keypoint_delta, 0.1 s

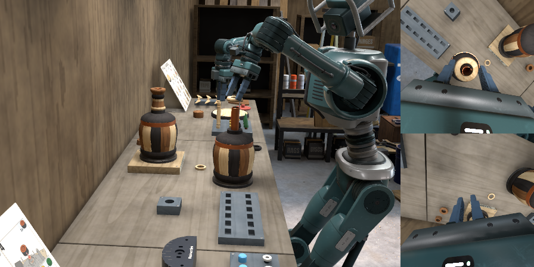R 94 382 1896, -3 100 -2, 44 0 -90, 17. L 124 311 1588, -38 91 -19, -45 0 89, 55. Base. Camera 634, 1 27 96, 100 -2 0

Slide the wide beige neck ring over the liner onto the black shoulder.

R500500500 L505512507503500491494500508 B500500500
